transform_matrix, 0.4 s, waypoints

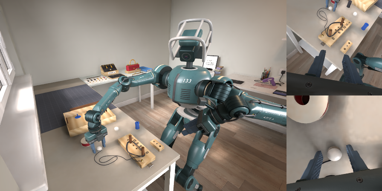R 621 -132 12, 0 0 -100, -98 -17 0, 52. L 351 242 227, 35 -66 -66, -88 -48 1, 38. Base. Camera 789 539 604, -55 -74 -39, -80 60 -3
right matrix: 0.173 -0.985 0.000 0.621 -0.985 -0.173 0.000 -0.132 0.000 0.000 -1.000 0.012; gripper: 0.052
left matrix: 0.329 -0.876 0.352 0.351 -0.576 -0.482 -0.660 0.242 0.748 0.014 -0.664 0.227; gripper: 0.038
base: 0.000 0.000 0.000

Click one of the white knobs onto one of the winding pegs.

right matrix: 0.173 -0.985 0.000 0.621 -0.985 -0.173 0.000 -0.132 0.000 0.000 -1.000 0.011; gripper: 0.000
